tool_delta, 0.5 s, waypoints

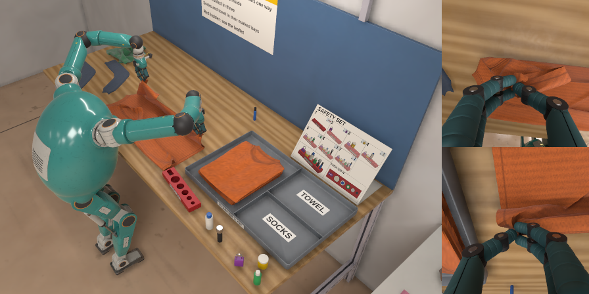R -118 1390 1627, 9 99 10, -65 -1 76, 0, tips 0 -6 143, 12 6 145, -12 6 145. L -448 1310 2003, 3 100 6, 68 2 -73, 0, tips 0 5 142, 12 -7 145, -12 -7 145. Base. Camera 1488, -1 68 74, 100 1 0

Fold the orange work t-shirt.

R533499506500496501500t500516492i500487494m500486494 L439499515500498505500t500486492i500513494m500513494 B500500500
